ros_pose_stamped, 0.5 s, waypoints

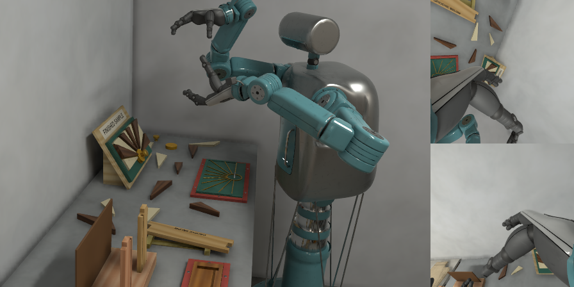R 499 64 1355, 39 77 -50, 91 -42 6, 96, tips 15 -12 123, 21 106 124, 4 106 125. L 495 246 1254, 63 -64 44, -29 32 90, 96, tips 15 12 123, 21 -106 124, 4 -106 125. Base. Camera 604 1552 1529, -13 -93 -34, -99 11 7
right_pose: {position: {x: 0.4992, y: 0.0639, z: 1.3550}, orientation: {x: -0.721, y: -0.479, z: -0.436, w: 0.247}}
right_gripper: {position: 0.0960}
right_thumb: {thumb_x: 0.0150, thumb_y: -0.0120, thumb_z: 0.1231}
right_index: {index_x: 0.0212, index_y: 0.1056, index_z: 0.1242}
right_middle: {middle_x: 0.0040, middle_y: 0.1063, middle_z: 0.1253}
left_pose: {position: {x: 0.4946, y: 0.2461, z: 1.2544}, orientation: {x: 0.488, y: 0.207, z: 0.316, w: 0.787}}
left_gripper: {position: 0.0960}
left_thumb: {thumb_x: 0.0151, thumb_y: 0.0120, thumb_z: 0.1231}
left_index: {index_x: 0.0212, index_y: -0.1057, index_z: 0.1242}
left_middle: {middle_x: 0.0040, middle_y: -0.1062, middle_z: 0.1253}
base: {forward: 0.0000, left: 0.0000, turn_left: 0.000}

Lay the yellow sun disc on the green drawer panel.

right_pose: {position: {x: 0.4995, y: 0.0637, z: 1.3553}, orientation: {x: -0.720, y: -0.476, z: -0.438, w: 0.250}}
left_pose: {position: {x: 0.5702, y: 0.2429, z: 1.2491}, orientation: {x: -0.016, y: 0.472, z: 0.047, w: 0.880}}
left_index: {index_x: 0.0212, index_y: -0.1056, index_z: 0.1243}
left_middle: {middle_x: 0.0040, middle_y: -0.1061, middle_z: 0.1253}
base: {forward: 0.0004, left: -0.0001, turn_left: 0.000}
